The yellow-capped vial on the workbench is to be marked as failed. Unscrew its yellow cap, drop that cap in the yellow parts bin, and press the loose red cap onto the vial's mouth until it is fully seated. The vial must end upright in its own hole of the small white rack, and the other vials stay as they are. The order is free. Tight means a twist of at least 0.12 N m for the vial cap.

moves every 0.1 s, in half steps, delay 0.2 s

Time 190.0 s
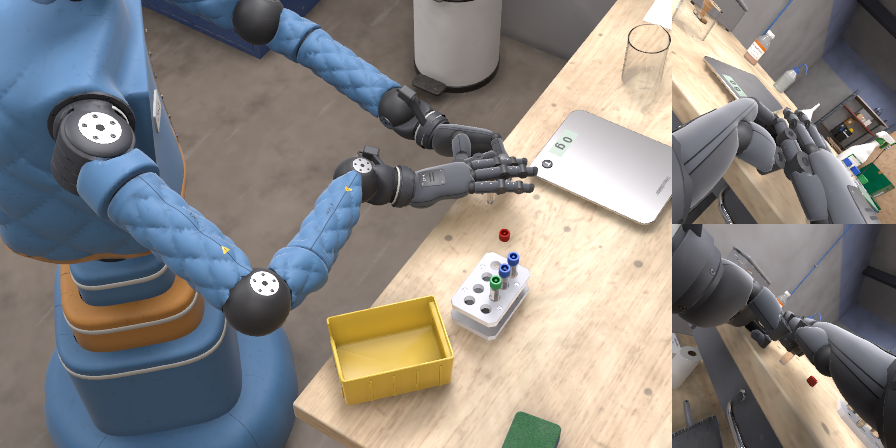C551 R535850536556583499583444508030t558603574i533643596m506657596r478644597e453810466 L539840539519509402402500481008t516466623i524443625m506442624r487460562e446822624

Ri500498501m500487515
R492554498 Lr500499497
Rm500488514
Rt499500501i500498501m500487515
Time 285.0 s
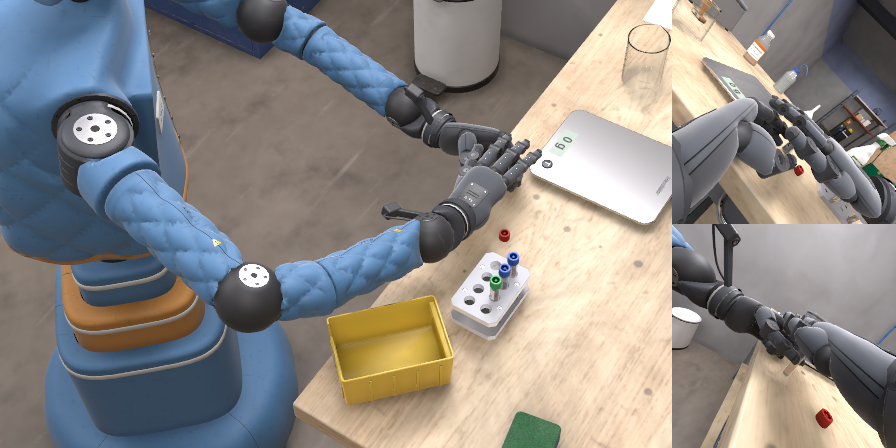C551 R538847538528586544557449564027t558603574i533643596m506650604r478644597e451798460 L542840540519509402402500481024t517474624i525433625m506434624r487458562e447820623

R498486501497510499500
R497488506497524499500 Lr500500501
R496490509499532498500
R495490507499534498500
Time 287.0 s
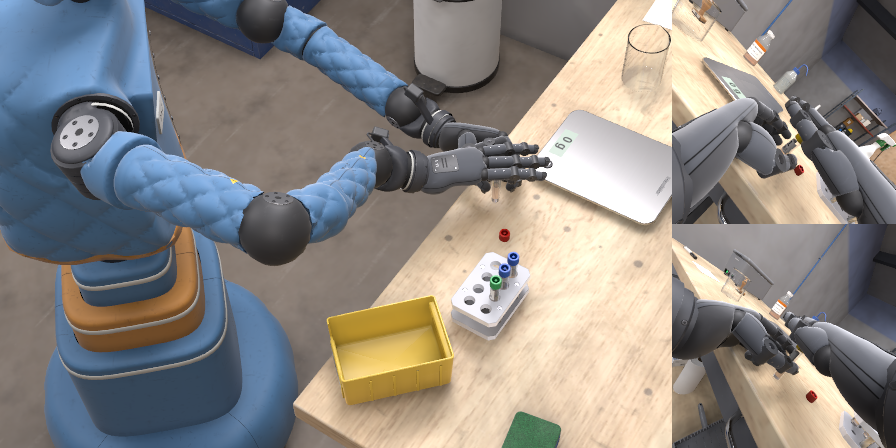C551 R538843539550586506586449506028t558603574i533643596m506653602r478644597e461778472 L542840540519509402402500481025t517474624i525433625m506433625r487459567e447820623

R498482501500500500500
hold
Le506486499
L492494502
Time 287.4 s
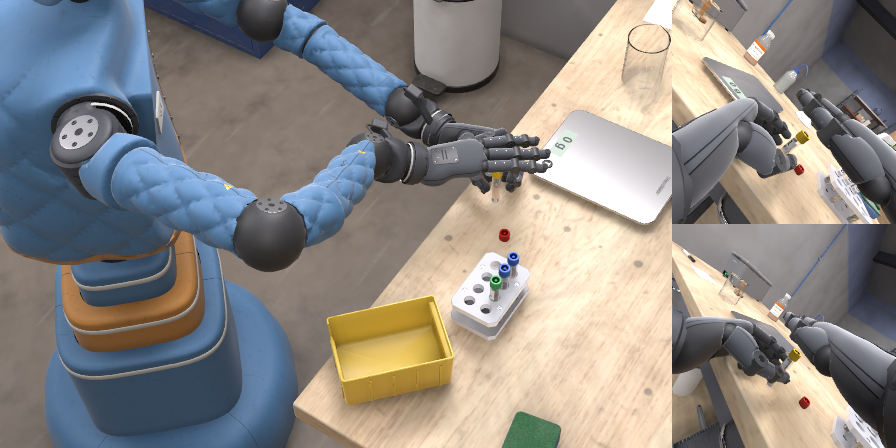C551 R539839539550586506586450506028t558603574i533643596m506653602r478644597e460778470 L542841540519509402402500481025t517474624i525433625m506433625r487459567e447819623

Le505484497
R496498502
Le506482494
hold
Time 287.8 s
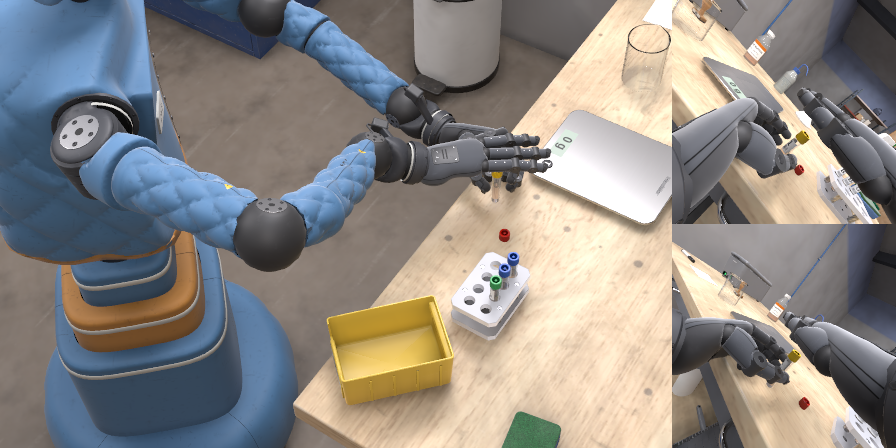C551 R538839539550586506586449506028t558603574i533643596m506653602r478644597e460778470 L542840540519509402402500481025t517474624i525433625m506432625r487459567e448816623

R498488501501504502500 L494494510e507486508
R501466502501512506500 L489494526e509498543
R502452504504520511500 L485488544e507514571
R503458505506526515500 L480486556500498500500e500524584
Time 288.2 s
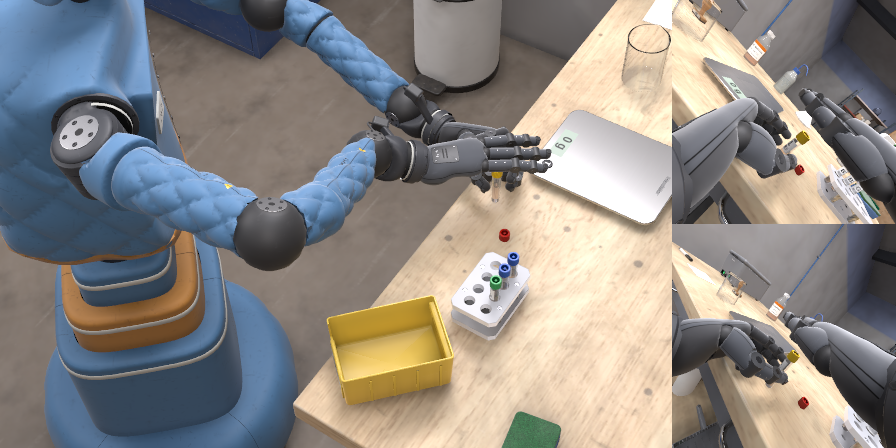C551 R539838539549587506587451504028t558603574i533643596m506653602r478644597e460778470 L542840541519509402402500481025t517474624i525433625m506432625r487459567e449814624

R502470504504528516500 L479482553499494498500e499516578
R501478502503524514500 L476486540498488496500e496512559
R501480502504518511500 L478490530498484496500e495508541
R501480502503518510500 L479494528497482499500e497504531
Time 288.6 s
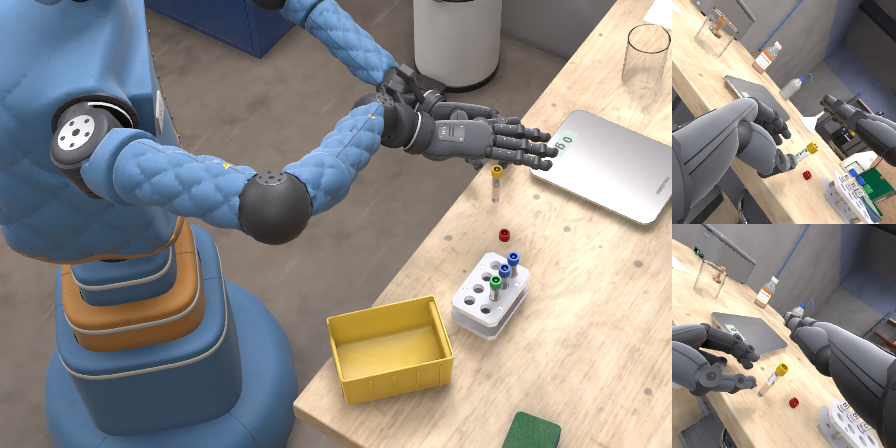C551 R539830539539592500591462483028t558603574i533643596m506653602r478644597e462770477 L539838553524508403403501476025t517474624i525433625m506432625r487459567e450817644

R503478501504522511500 L480498529497476499500
R504474503504528516500 L476500531496470497500
R504472503505530518500 L474500532496466497500
R504472503505530518500 L474502532496466497500
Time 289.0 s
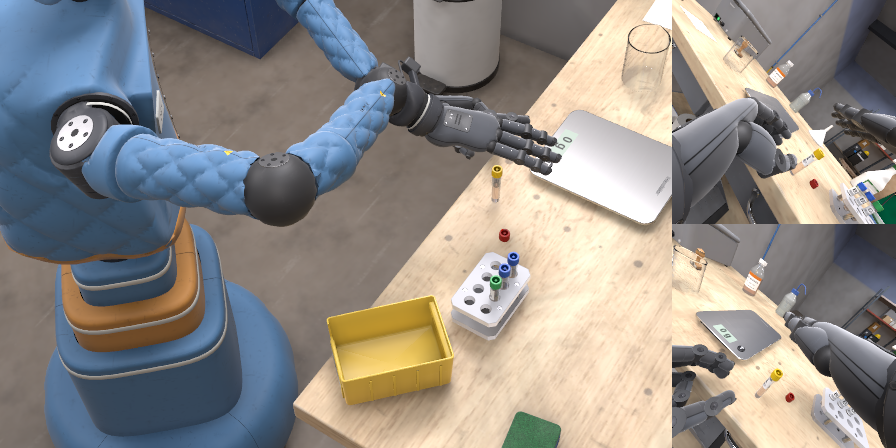C551 R540826539531595498590470469028t558603574i533643596m506653602r478644597e464768480 L536838558538507408408501462025t517474624i525433625m506432625r487459567e449817649

R503474501504530516500 L475500529496466497500
R504472503504528516500 L475500529496466497500
R504472503507528517500 L475500529494466497500e483542489
R503474501507530517500 L477500529494466497500e476552481
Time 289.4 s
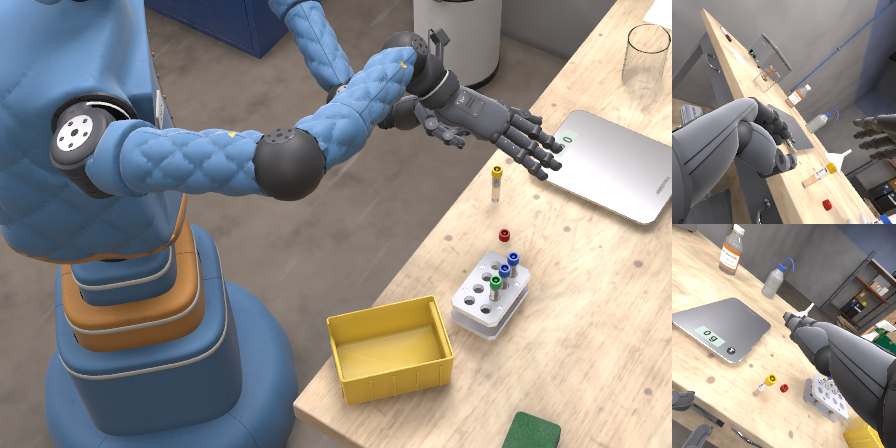C551 R541821539515599497583485446028t558603574i533643596m506653602r478644597e467764490 L531839566563504423423501437025t517474624i525433625m506432625r487459567e447822652

R503476501504526516500 L480516527496468497500e471556472
R501478502502522512500 L485532522496472497500
R500484500503516510500 L492550511496482497500
R500488500503512505500 L500556500
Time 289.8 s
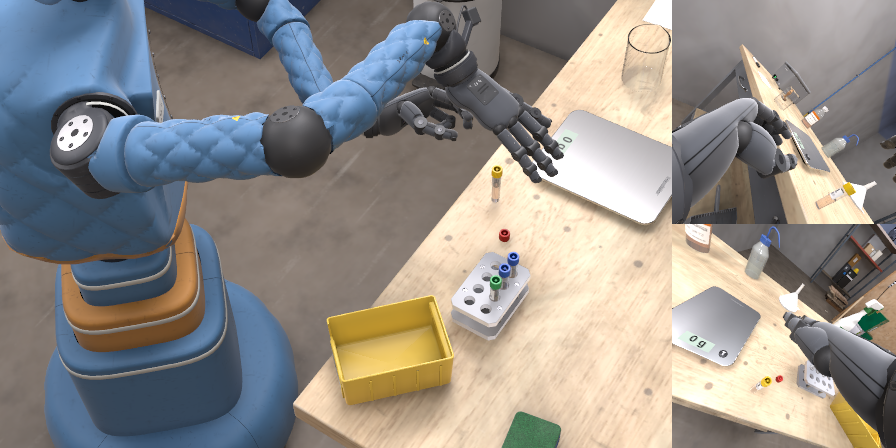C551 R541816539504600499573496431028t558603574i533643596m506653602r478644597e469763496 L528842572578501438438500422025t517474624i525433625m506432625r487459567e443831649

R500492500 L502550499
R496494502498502501500 L502534499
R496496502 L500516500
R496498502500500500500
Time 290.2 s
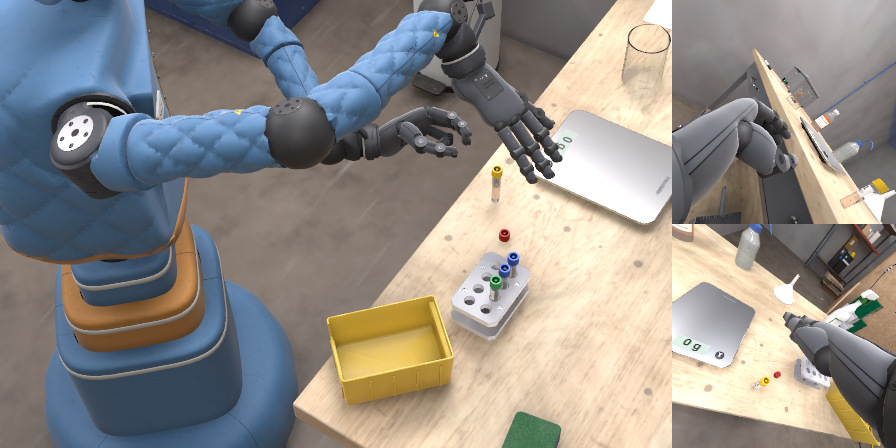C551 R542815539500600500567500426028t558603574i533643596m506653602r478644597e470763500 L529854573581500442442500419025t517474624i525433625m506432625r487459567e438838642

R498498501
hold
hold
hold
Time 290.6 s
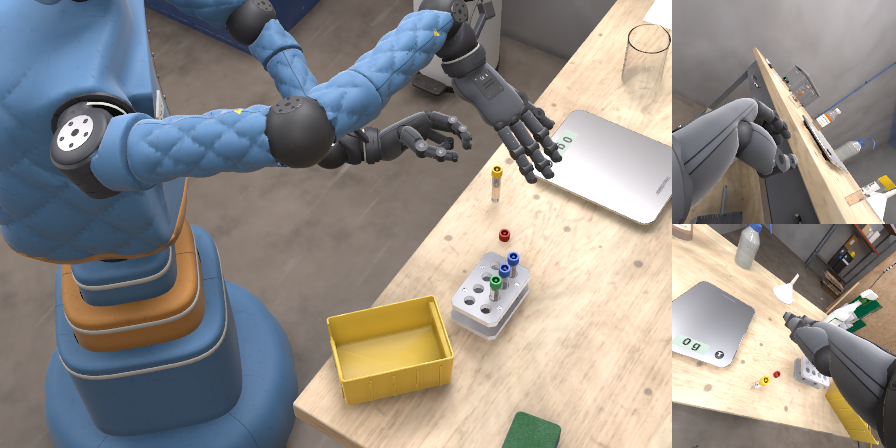C551 R542815539500600500567500426028t558603574i533643596m506653602r478644597e470763500 L529855572581500442442500419025t517474624i525433625m506432625r487459567e438838642

L499498503
L501498502
hold
L500496500
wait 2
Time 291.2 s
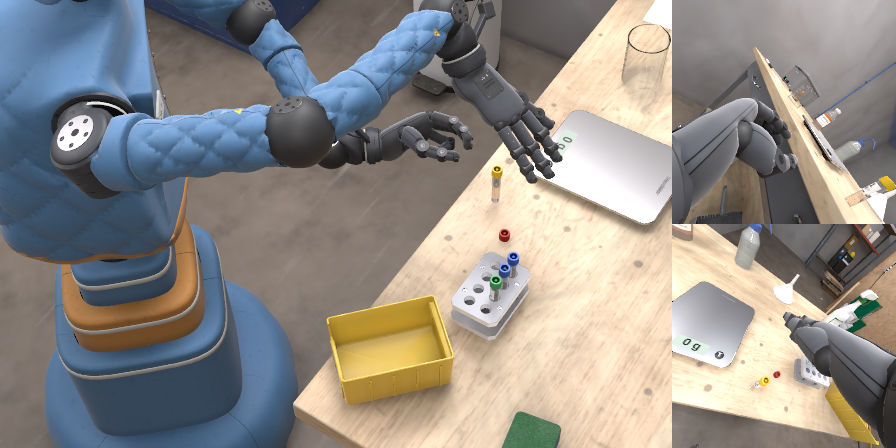C551 R542815539500600500567500426028t558603574i533643596m506653602r478644597e470763500 L529855572581500442442500419025t517474624i525433625m506432625r487459567e438838642

Rt501500500i500499501m500502498
Rt514489506i499494507m500499500r500497504
Rt522463523i498482517m500486512r503468521
Rt509433541i497473522m500473519r508419514
Rt471414543i497474518m500461518r508405474
